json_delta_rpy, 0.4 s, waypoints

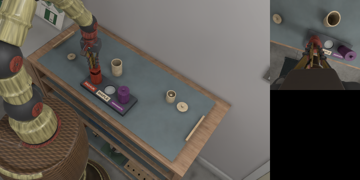R 472 -64 184, 0 0 -100, 0 -100 0, 11. Base. Camera -311 -482 1232, 55 13 -83, 28 -96 3

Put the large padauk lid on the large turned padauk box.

{"arm": {"position": {"x": 1.0, "y": -0.1, "z": -24.6}, "rotation": {"roll": 0.0, "pitch": -0.2, "yaw": 0.0}, "grip": 0.00}, "base": {"forward": 0.0, "left": 0.1, "turn_left": 0.0}}
